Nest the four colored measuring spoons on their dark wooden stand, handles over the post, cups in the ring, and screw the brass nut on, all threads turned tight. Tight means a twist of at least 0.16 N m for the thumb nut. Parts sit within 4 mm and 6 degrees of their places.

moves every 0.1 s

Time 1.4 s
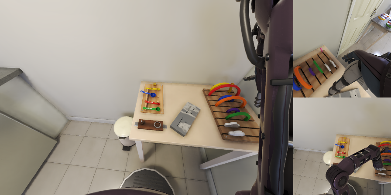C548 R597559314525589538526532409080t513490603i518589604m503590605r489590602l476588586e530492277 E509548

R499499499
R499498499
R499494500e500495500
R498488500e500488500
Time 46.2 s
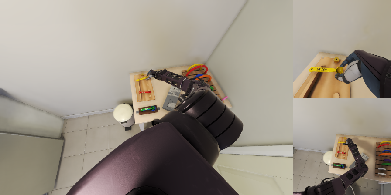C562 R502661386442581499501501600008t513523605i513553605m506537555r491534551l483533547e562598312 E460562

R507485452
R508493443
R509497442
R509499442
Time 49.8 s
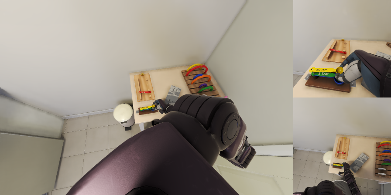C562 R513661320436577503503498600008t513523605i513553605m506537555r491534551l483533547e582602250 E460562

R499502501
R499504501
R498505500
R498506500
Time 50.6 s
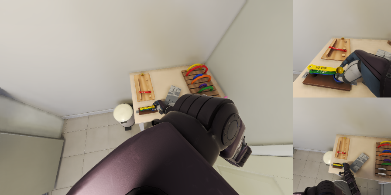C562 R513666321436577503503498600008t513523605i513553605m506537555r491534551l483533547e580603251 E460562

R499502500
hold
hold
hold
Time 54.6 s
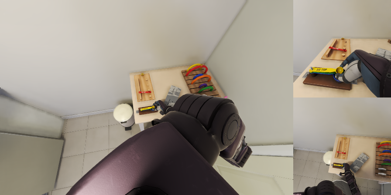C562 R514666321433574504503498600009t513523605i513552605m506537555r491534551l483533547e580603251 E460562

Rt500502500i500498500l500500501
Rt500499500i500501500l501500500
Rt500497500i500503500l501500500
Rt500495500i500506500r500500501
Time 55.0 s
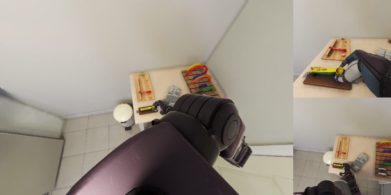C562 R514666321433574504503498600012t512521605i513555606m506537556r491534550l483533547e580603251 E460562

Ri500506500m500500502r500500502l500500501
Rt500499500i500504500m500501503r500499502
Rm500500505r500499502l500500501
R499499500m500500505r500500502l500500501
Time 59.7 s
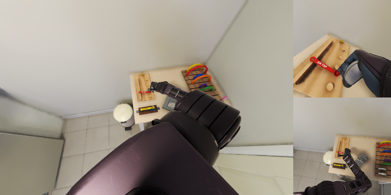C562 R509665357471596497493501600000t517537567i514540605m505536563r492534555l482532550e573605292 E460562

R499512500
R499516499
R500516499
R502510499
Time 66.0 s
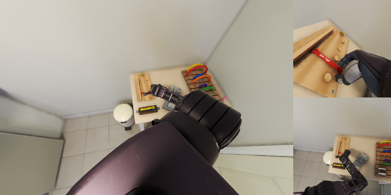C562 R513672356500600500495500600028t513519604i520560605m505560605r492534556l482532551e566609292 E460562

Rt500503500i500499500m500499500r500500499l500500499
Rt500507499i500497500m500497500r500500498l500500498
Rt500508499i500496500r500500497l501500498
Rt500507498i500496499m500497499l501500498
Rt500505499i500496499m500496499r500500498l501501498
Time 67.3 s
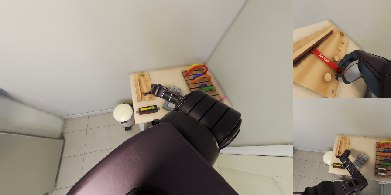C562 R513672356500600500495500600018t513522604i520557606m505548605r492534555l482532550e566609292 E460562

Rm500495500
Rt500503499i500498499m500499499
Rt500509498i500496499m500498498r500500499l500501499
Rt500512498i500495499m500498498r500500497l501500498
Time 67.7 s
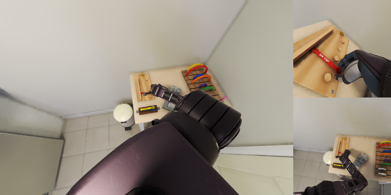C562 R513672356500600500494500600015t513523604i520555605m505546605r492534555l482533550e566609292 E460562

Rt500506499i500498500
Rt499501500l500500498
Rt499501500r500500498l500500498
Rt499501500
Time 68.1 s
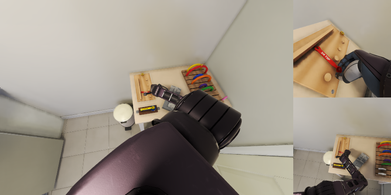C562 R513672356500600500495500600012t513525604i520554605m505546605r492534552l482533548e566609292 E460562

Rt499502500i500499500m500496499r500501498l500501499
Rt499503499l501499501
Rl501499501
hold
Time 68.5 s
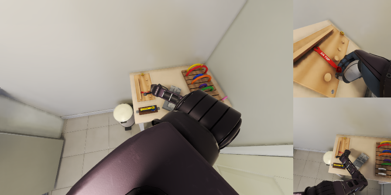C562 R513672356500600500495500600011t513525604i520553605m506545605r492535551l483532547e566609292 E460562

hold
Rl501499501
hold
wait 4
R499493499
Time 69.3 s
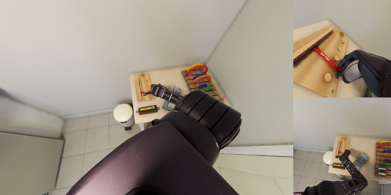C562 R513672355500600500495500600011t513525604i520553605m506545605r492535551l483531548e566609292 E460562

R499486499
R500477498
R499471494
R499470482500498500500
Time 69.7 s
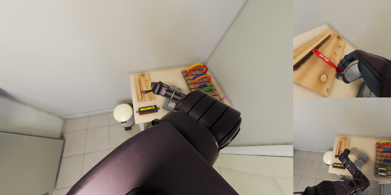C562 R513662354500600501494499600011t513525604i520553605m506545605r492535551l483531548e569607292 E460562

R499473469500497501500
R500484457500496502500
R500492453500495502500e520492477
R499499453499495502500e517493477
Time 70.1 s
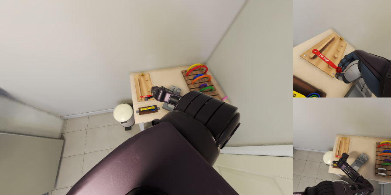C562 R513657340498600501489499599011t513525604i520553605m506545605r492535551l483531548e577604285 E460562

R499500458499495501500
R499501464499496501500
R499501469500497501500
R499503475500498501500
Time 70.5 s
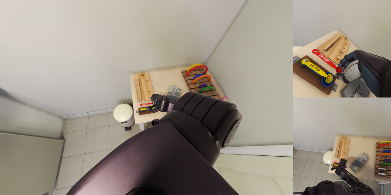C562 R513657323496600500483499599011t513525604i520553605m506545605r492535551l483531548e582602277 E460562

R499503481
R499503489
hold
hold
hold
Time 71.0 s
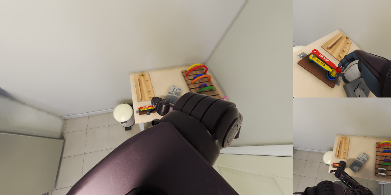C562 R513658319496600500483499598011t513525604i520553605m506545605r492535551l483531548e582602273 E460562

hold
hold
R499502501503496501500
R499505501506492503500
R500507502506491503500
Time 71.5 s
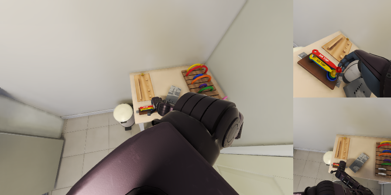C562 R513659320494600503478495597011t513525604i520553605m506545605r492535551l483531548e584601272 E460562

R500507502505493502500
R499504501
hold
hold
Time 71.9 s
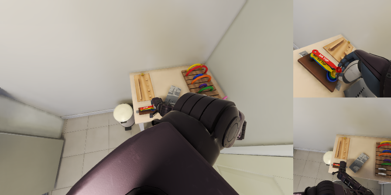C562 R513661321491599507472491595011t513525604i520553605m506545605r492535551l483531548e585600271 E460562

R499500500
hold
R499501500
R499502500
R500503500
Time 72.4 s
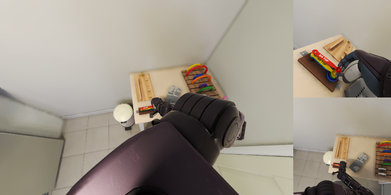C562 R513661321491599507472491596011t513525604i520553605m506545605r492535551l483531548e585600271 E460562

R500504500
R499505500
R498506500
R498506500
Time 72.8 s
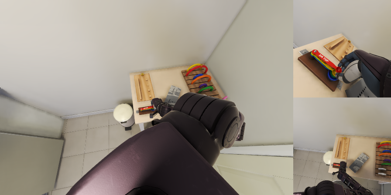C562 R514663321491599507472491596011t513525604i520553605m506545605r492535551l483531548e584601271 E460562

R499506500
R499505500
hold
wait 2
Rm500497499l500499501
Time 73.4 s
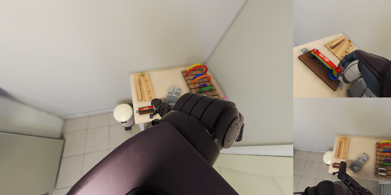C562 R514665321491599507472491596011t513525604i520553605m506545605r492535551l483531548e583602270 E460562

Rt500501500m500499500l500500501
Rt500499500i500501500m500501500l500501500
Rt500497500i500503500m500503500l500501499
Rt500495500i500505500m500505499
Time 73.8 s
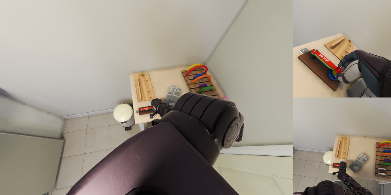C562 R514665321491599507472491596014t513523604i520554605m506547606r492535550l483531548e583602270 E460562

Rt500488500i500512500m500520499r500500502l500500501
Rt500492500i500509500m500517499r500499503
Rm499512500r500498503l500501501
Rr500499502
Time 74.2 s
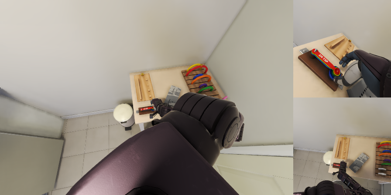C562 R514665321491599507472491596037t513514604i520564605m506564605r492534553l483531549e583602270 E460562

Rr500500502
Rl500501501
R499494501
R498486505e505493511
R495482516e503493522
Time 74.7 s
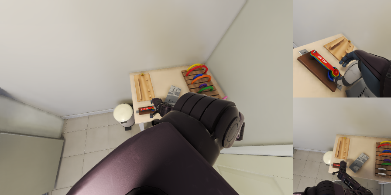C562 R514662322491599507472491596038t513514604i520564605m505565605r492534555l482533550e584601272 E460562

R491483529500499500500
R488486542499498499500
R486488549498497498500
R485489552498497498500
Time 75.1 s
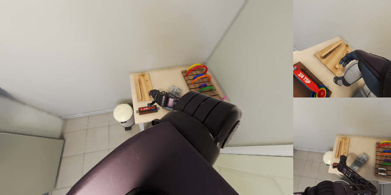C562 R510657336492600506470492595038t513514604i520564605m505565605r492534555l482533550e581599287 E460562

R484489553499497498500
R485489553499497498500
R485488552499497498500
R485488552499497498500
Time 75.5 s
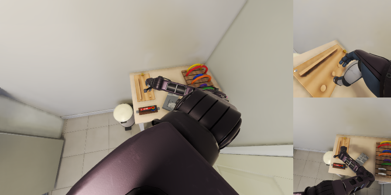C562 R504652357495600503465495594038t513514604i520564605m505565605r492534555l482533550e573598303 E460562

R485489552499497498500
R485489552499497498500
R485489551499497498500
R486489550499497498500
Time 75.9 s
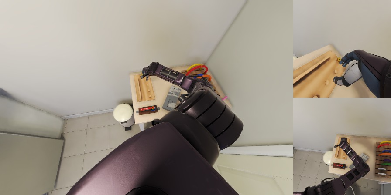C562 R498648379498600501461498592038t513514604i520564605m505565605r492534555l482533550e561596315 E460562

R487489546500497498500
R488491541500498499500
R490493535500498499500
R493499527
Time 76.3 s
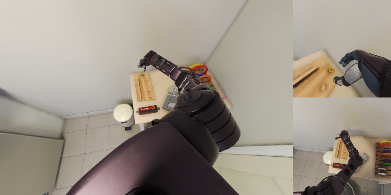C562 R493645396500600499458500591038t513514604i520564605m505565605r492534555l482533550e547593324 E460562

R495504518
R497506509
hold
hold
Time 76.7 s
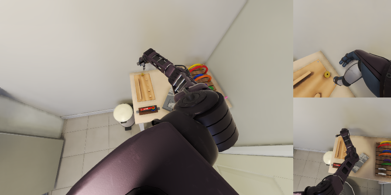C562 R492647401500600500458500591038t513514604i520564605m505565605r492534555l482533550e540592326 E460562

hold
R500499499
hold
R499503499e501502501
R500510498e501510501
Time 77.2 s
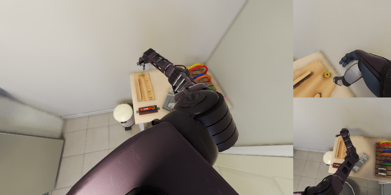C562 R492647402500600500458500591038t513514604i520564605m505565605r492534555l482533550e540592326 E460562

R500519499e500518500
R500525499e498523500
R499526499e498524500
R499524498e499523500
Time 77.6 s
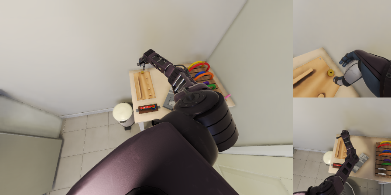C562 R492648402500600500458500591038t513514604i520564605m505565605r492534555l482533550e540592326 E460562

R500522498e500522500
R500520498e501521500
R500515499e502520501
Re503513501
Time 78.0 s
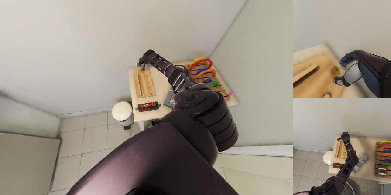C562 R492648401500600500458500591038t513514604i520564605m505565605r492534555l482533550e540592326 E460562

hold
hold
hold
hold
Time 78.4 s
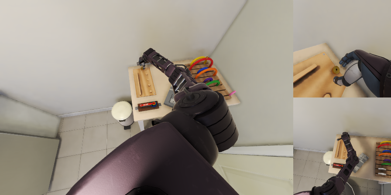C562 R492646402500600500458500591038t513514604i520564605m505565605r492534555l482533550e541592326 E460562

hold
R498504501
R497509503
R496512503
